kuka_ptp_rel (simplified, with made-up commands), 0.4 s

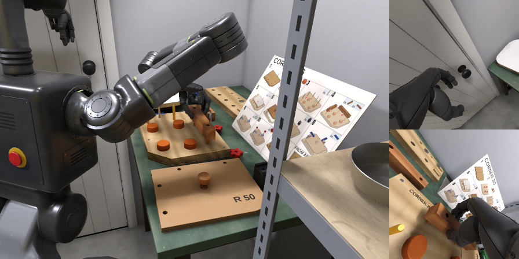R joints 137 42 -130 126 -99 110 -58, 399 -323 92, -19 -35 -92, 55 -81 20, 25, tips 15 26 124, 24 65 125, 6 67 125, -10 43 57, -20 38 53. L joints 157 40 -108 110 102 -97 87, 419 182 304, 0 0 -100, -90 -43 0, 49, tips 15 -15 124, 23 -78 125, 6 -79 125, -10 -40 66, -22 -39 60. Torso joints 209. Base. Camera -436 -577 492, 84 27 -47, 30 -95 1

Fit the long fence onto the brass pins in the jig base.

R: PTP_REL {A1 -0.33, A2 -0.69, A3 -1.51, A4 0.25, A5 -0.41, A6 -1.38, A7 1.27}
R: GRIP(10.3)
L: PTP_REL {A1 0.08, A2 -0.01, A3 0.04, A4 -0.06, A5 0.05, A6 -0.06, A7 -0.05}
L: GRIP(48.2)
